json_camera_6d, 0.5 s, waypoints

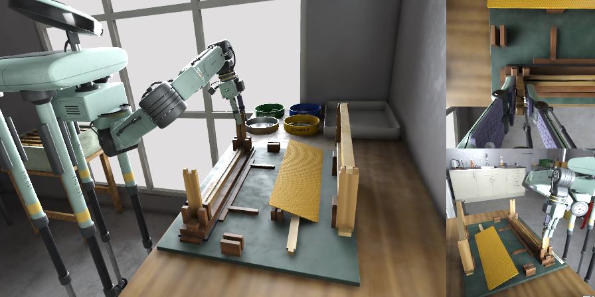R 62 -110 1087, 29 90 33, -32 41 -85, 14. Base. Camera 514, -10 -91 -41
{"arm": {"position": [0.062, -0.110, 1.087], "rotation": [0.901, -0.144, -0.409, -0.321, 0.413, -0.852], "gripper": 0.014}, "base": [0.000, 0.000, 0.000]}

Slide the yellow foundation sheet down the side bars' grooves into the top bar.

{"arm": {"position": [0.062, -0.111, 1.086], "rotation": [0.899, -0.148, -0.412, -0.321, 0.416, -0.851], "gripper": 0.030}, "base": [0.000, 0.000, 0.000]}
